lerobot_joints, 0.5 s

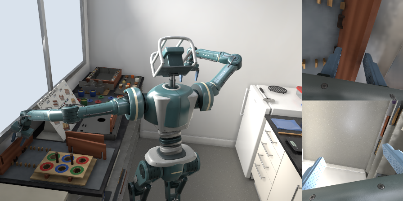R joints -20 128 37 110 -53 89 -142, 379 -296 1169, 0 0 -100, 0 100 0, 110. L joints 91 99 -111 55 91 -50 -66, 247 840 912, 18 39 -90, 39 81 43, 42. Torso joints 414. Base. Camera -1161 574 1838, 84 -32 -44, -33 -94 6
{"right_j1.pos": -19.6, "right_j2.pos": 127.6, "right_j3.pos": 37.1, "right_j4.pos": 109.6, "right_j5.pos": -53.0, "right_j6.pos": 88.7, "right_j7.pos": -142.1, "right_grip.pos": 100, "left_j1.pos": 90.6, "left_j2.pos": 98.7, "left_j3.pos": -111.1, "left_j4.pos": 54.7, "left_j5.pos": 91.3, "left_j6.pos": -49.6, "left_j7.pos": -66.0, "left_grip.pos": 38, "t1.pos": 414.1, "forward.pos": 0.0, "left.pos": 0.0, "turn_left.pos": 0.0}

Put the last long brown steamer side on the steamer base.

{"right_j1.pos": -19.7, "right_j2.pos": 127.7, "right_j3.pos": 37.1, "right_j4.pos": 109.6, "right_j5.pos": -52.9, "right_j6.pos": 88.7, "right_j7.pos": -142.1, "right_grip.pos": 100, "left_j1.pos": 90.6, "left_j2.pos": 93.3, "left_j3.pos": -113.2, "left_j4.pos": 44.6, "left_j5.pos": 100.6, "left_j6.pos": -56.3, "left_j7.pos": -74.1, "left_grip.pos": 0, "t1.pos": 414.0, "forward.pos": 0.0, "left.pos": 0.0, "turn_left.pos": 0.0}
